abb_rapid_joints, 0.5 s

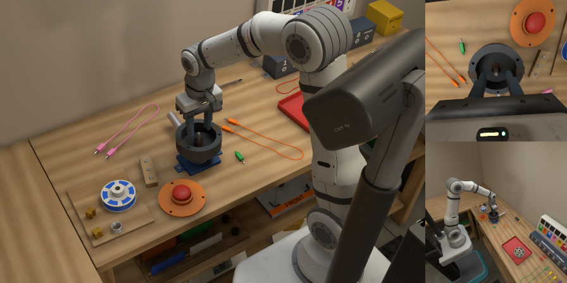R joints -10 16 115 0 49 10, 508 75 977, 1 0 -100, 0 100 0, 40. Torso joints 469. Base. Camera -334 593 1920, 59 -39 -71, -53 -84 2
MoveAbsJ [-9.6,16.2,114.6,-0.3,48.8,10.0], vmax, fine, tool0;
g_MoveTo 40.3;
Set_torso [469.4];
Set_base [0.0,0.0,0.0];

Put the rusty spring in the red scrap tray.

MoveAbsJ [-9.6,20.0,116.8,-0.3,42.7,10.1], vmax, fine, tool0;
Set_base [0.1,-0.1,0.0];
